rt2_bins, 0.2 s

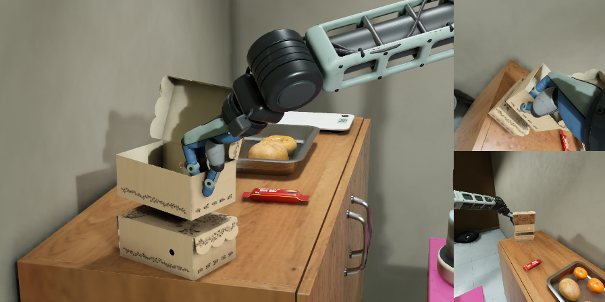R 699 421 134, 10 -8 -99, 95 -28 12, 0, tips 13 31 104, 17 41 105, 3 41 104, -10 39 103, -23 40 92. Camera 405 1366 462, 25 -93 -27, -97 -26 -1

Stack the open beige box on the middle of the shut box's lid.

0 128 129 116 127 134 133 255 128 128 128 128 128 128 128 128 128 128 128 128 128 128 128
